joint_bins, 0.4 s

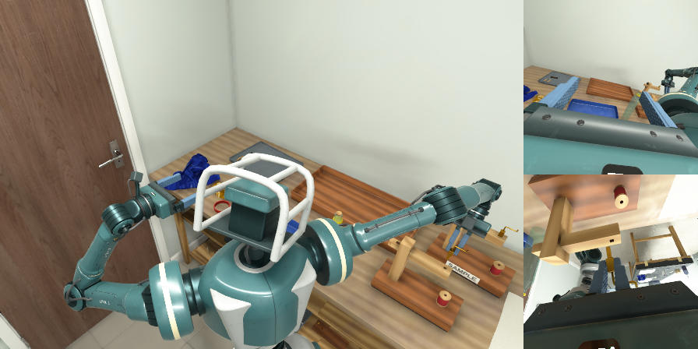R joints 30 130 -86 67 -40 107 -12, -17 -638 1095, -26 57 -78, -87 -49 -7, 13. L joints 55 45 2 143 -83 67 25, 303 103 1326, 41 -91 -7, -91 -41 6, 110. Torso joints 418. Base. Camera -484 168 1944, 75 -27 -61, -35 -94 -1

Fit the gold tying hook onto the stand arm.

121 122 119 123 133 130 123 0 128 128 128 128 128 128 128 255 128 128 128 128
